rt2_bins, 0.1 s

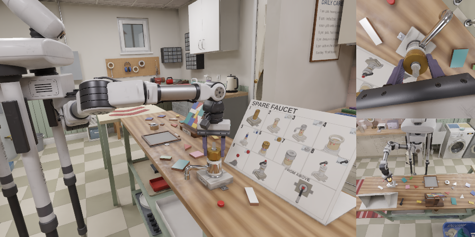R 743 -273 115, 0 0 -100, -87 49 0, 50. Base. Camera 465 -913 439, 22 94 -26, 97 -24 -6

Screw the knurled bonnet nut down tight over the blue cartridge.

0 129 128 128 128 128 100 162 128 128 128
